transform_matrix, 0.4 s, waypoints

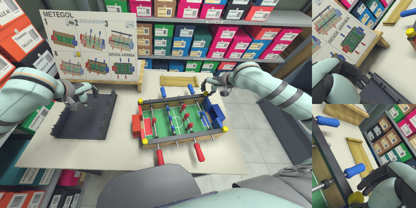R 457 -351 105, 0 -1 -100, 95 31 0, 24, tips 13 21 105, 18 57 106, 3 57 106. L 445 164 171, 1 0 -100, -91 41 -1, 34, tips 13 -16 105, 18 -63 106, 3 -63 105. Base. Head -12 49. Camera 126 -16 552, 56 -13 -82, -20 -98 2
right matrix: -0.309 0.951 -0.001 0.457 0.951 0.309 -0.007 -0.351 -0.007 -0.003 -1.000 0.105; gripper: 0.024; thumb: 0.013 0.021 0.105; index: 0.018 0.057 0.106; middle: 0.003 0.057 0.106
left matrix: -0.408 -0.913 0.005 0.445 -0.913 0.408 -0.005 0.164 0.002 -0.007 -1.000 0.171; gripper: 0.034; thumb: 0.013 -0.016 0.105; index: 0.018 -0.063 0.106; middle: 0.003 -0.063 0.105
base: 0.000 0.000 0.000
head: -0.201 0.849

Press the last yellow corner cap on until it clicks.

right matrix: -0.309 0.951 -0.002 0.456 0.951 0.309 -0.007 -0.351 -0.006 -0.004 -1.000 0.123; gripper: 0.033; thumb: 0.012 0.017 0.105; index: 0.018 0.062 0.106; middle: 0.003 0.061 0.105
left matrix: -0.408 -0.913 0.005 0.445 -0.913 0.408 -0.006 0.164 0.003 -0.007 -1.000 0.171
